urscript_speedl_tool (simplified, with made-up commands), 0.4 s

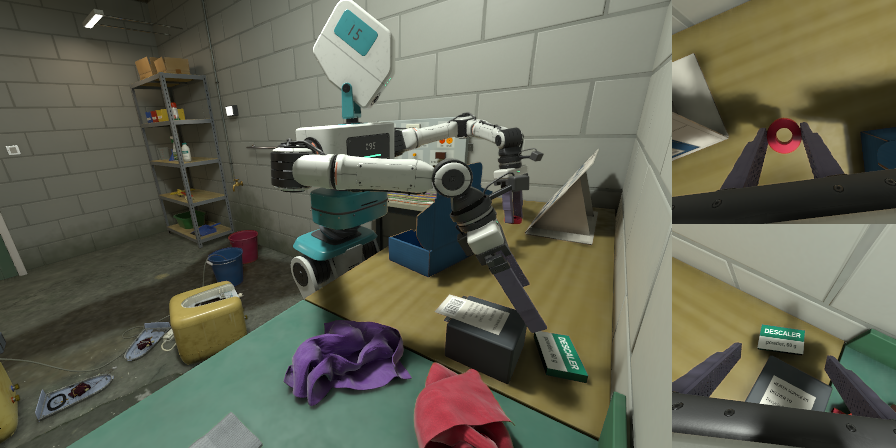R 320 321 464, 50 84 -20, -36 0 -93, 127. L 574 341 960, 11 98 -14, -81 0 -58, 50. Base. Camera 437, -2 32 95, 100 6 0

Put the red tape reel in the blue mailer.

right: speedl(in_tool([0.000, 0.000, 0.000, 0.00, 0.00, 0.00]), a=5)
right: rq_move(2)
left: speedl(in_tool([-0.139, 0.084, -0.095, 0.00, 0.00, 0.00]), a=5)
left: rq_move(164)
set_base([0.000, 0.000, 0.000])
